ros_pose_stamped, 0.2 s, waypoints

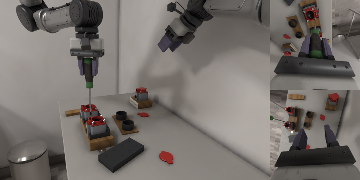R 294 -176 346, 29 60 -74, 91 -42 1, 50. L 115 46 260, 4 2 -100, -34 94 0, 29. Base. Camera -353 -271 372, 91 30 -30, 33 -94 4
right_pose: {position: {x: 0.2942, y: -0.1761, z: 0.3462}, orientation: {x: -0.787, y: -0.503, z: -0.303, w: 0.190}}
right_gripper: {position: 0.0498}
left_pose: {position: {x: 0.1150, y: 0.0460, z: 0.2603}, orientation: {x: -0.174, y: 0.984, z: 0.005, w: 0.020}}
left_gripper: {position: 0.0288}
base: {forward: 0.0000, left: 0.0000, turn_left: 0.000}

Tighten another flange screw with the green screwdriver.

right_pose: {position: {x: 0.2936, y: -0.1757, z: 0.3459}, orientation: {x: -0.787, y: -0.502, z: -0.303, w: 0.190}}
left_pose: {position: {x: 0.1136, y: 0.0466, z: 0.2597}, orientation: {x: -0.429, y: 0.903, z: 0.010, w: 0.018}}
left_gripper: {position: 0.0000}
base: {forward: -0.0001, left: -0.0002, turn_left: 0.000}
